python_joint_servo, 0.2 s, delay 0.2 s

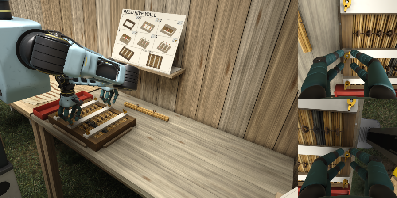R joints 67 18 -106 121 -121 83 102, 249 -2 95, 0 0 -100, -100 -9 0, 15, tips 18 -15 131, 19 15 131, -19 15 131, -19 -15 131. L joints 79 5 -106 63 -92 70 -120, 508 2 94, -1 0 -100, -100 -1 1, 14, tips 18 15 131, 19 -15 131, -19 -15 131, -19 16 131. Torso joints 814. Base. Camera -219 -768 633, 74 50 -44, 59 -81 7
right.servo_j([1.162, 0.318, -1.845, 2.109, -2.119, 1.447, 1.788])
right.gripper.move(0.015)
right.move_thumb(0.018, -0.015, 0.131)
right.move_index(0.019, 0.015, 0.131)
right.move_middle(-0.019, 0.015, 0.131)
right.move_ring(-0.019, -0.015, 0.131)
left.servo_j([1.381, 0.091, -1.857, 1.099, -1.602, 1.218, -2.094])
left.gripper.move(0.014)
left.move_thumb(0.018, 0.015, 0.131)
left.move_index(0.019, -0.015, 0.131)
left.move_middle(-0.019, -0.015, 0.131)
left.move_ring(-0.019, 0.016, 0.131)
torso.move(0.814)
base.move(0.000, 0.000, 0.000)

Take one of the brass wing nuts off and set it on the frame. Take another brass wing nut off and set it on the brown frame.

right.servo_j([1.091, 0.331, -1.808, 2.091, -2.163, 1.481, 2.079])
right.move_thumb(0.018, -0.016, 0.131)
right.move_index(0.019, 0.016, 0.131)
right.move_middle(-0.019, 0.016, 0.131)
left.servo_j([1.370, 0.082, -1.864, 1.082, -1.606, 1.209, -2.448])
left.move_thumb(0.019, 0.015, 0.131)
left.move_middle(-0.019, -0.015, 0.132)
left.move_ring(-0.019, 0.015, 0.131)
